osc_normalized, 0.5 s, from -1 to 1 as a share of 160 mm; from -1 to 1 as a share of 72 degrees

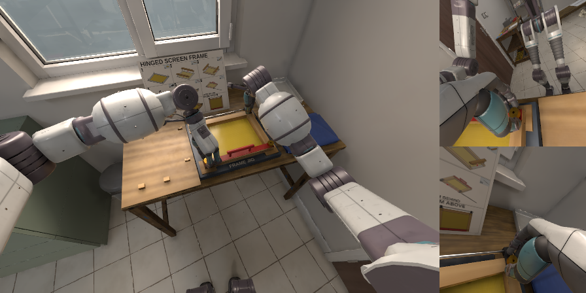R 818 -246 81, 0 0 -100, 90 -43 0, 23, tips 22 36 153, 34 78 155, 9 80 155. L 540 -7 80, 0 -2 -100, 81 59 -1, 22, tips 22 -36 153, 34 -80 155, 9 -78 154. Base. Head -8 54. Camera 187 -10 641, 59 -8 -81, -13 -99 0

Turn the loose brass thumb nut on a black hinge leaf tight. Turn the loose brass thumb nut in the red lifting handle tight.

[-0.002, -0.013, -0.006, 0.005, 0.009, 0.698, 0.40, -0.001, -0.039, 0.001, 0.000, 0.044, 0.000, 0.000, 0.042, 0.001, -0.005, 0.005, 0.000, 0.003, 0.008, 0.655, 0.39, 0.002, 0.037, 0.001, 0.000, -0.037, 0.000, 0.000, -0.054, 0.003, 0.000, 0.000, 0.000, 0.000, 0.000]
